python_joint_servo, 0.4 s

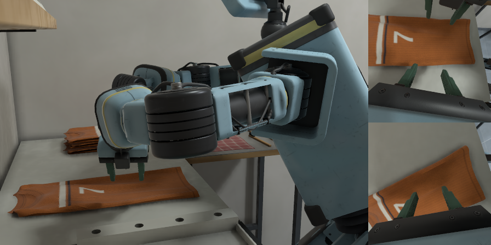R joints 112 -12 -85 66 -104 102 -34, 494 105 893, 6 -17 -98, -93 -36 0, 60. L joints 124 75 -104 125 97 -53 -23, 438 255 897, 19 -47 -86, -93 -36 -1, 60. Torso joints 386. Base. Camera -10 1089 1251, 32 -92 -23, -94 -33 -1
right.servo_j([1.961, -0.208, -1.488, 1.156, -1.810, 1.773, -0.594])
right.gripper.move(0.060)
left.servo_j([2.168, 1.317, -1.822, 2.189, 1.698, -0.927, -0.406])
left.gripper.move(0.060)
torso.move(0.386)
base.move(0.000, 0.000, 0.000)

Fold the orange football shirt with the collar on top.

right.servo_j([1.960, -0.204, -1.488, 1.157, -1.810, 1.770, -0.599])
left.servo_j([2.168, 1.309, -1.823, 2.185, 1.696, -0.927, -0.400])
base.move(0.017, -0.018, 0.036)
